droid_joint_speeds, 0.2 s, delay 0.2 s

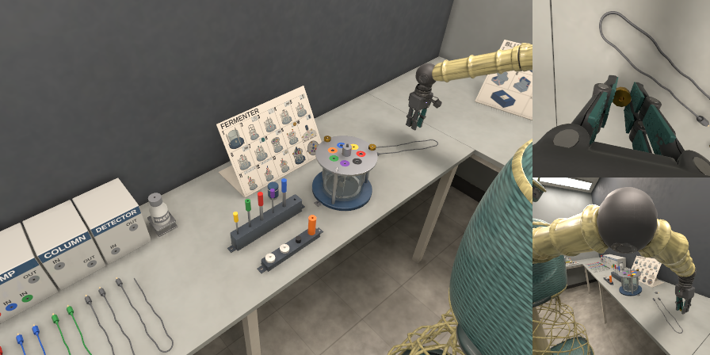R joints 105 61 48 83 -78 -62 20, 765 -577 75, 0 0 -100, 7 100 0, 22. Torso joints 724. Base. Camera -34 775 1112, 60 -42 -68, -59 -80 -3

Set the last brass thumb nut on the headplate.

[0.11, -0.02, 0.11, 0.38, -0.12, -0.13, -0.27, 1.00, -0.003, 0.000, 0.000, 0.00]
